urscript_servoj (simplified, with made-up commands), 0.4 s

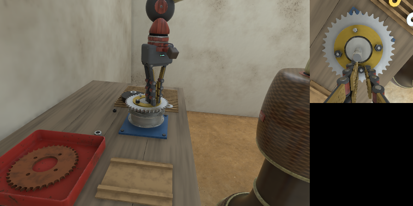R joints -19 26 33 81 0 40 59, 610 199 126, 0 0 -100, -65 -76 0, 14. Torso joints 290. Camera 465 744 356, 23 -89 -40, -96 -28 6
servoj([-0.3287, 0.4582, 0.5789, 1.4137, 0.0002, 0.6904, 1.0349])
rq_move(228)
set_torso([0.290])

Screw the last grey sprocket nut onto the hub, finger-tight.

servoj([-0.3286, 0.4581, 0.5788, 1.4138, 0.0003, 0.6903, 1.0317])
rq_move(201)
